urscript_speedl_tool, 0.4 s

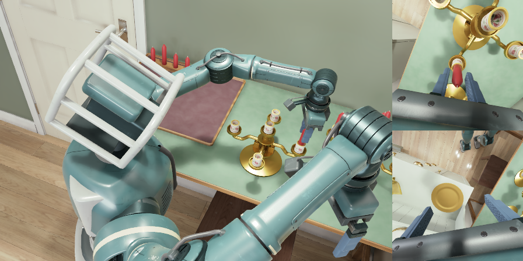R 247 567 356, 0 100 0, -20 0 98, 110. L 380 856 841, -2 100 1, 7 -1 100, 33. Base. Camera 1040, 3 71 70, 100 -4 0

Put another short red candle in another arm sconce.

speedl(in_tool([0.000, 0.000, 0.000, 0.00, 0.00, 0.00]), a=5) # right
rq_move(0) # right
speedl(in_tool([0.045, 0.053, -0.165, 0.00, 0.00, 0.00]), a=5) # left
rq_move(178) # left
set_base([0.000, 0.000, 0.000])
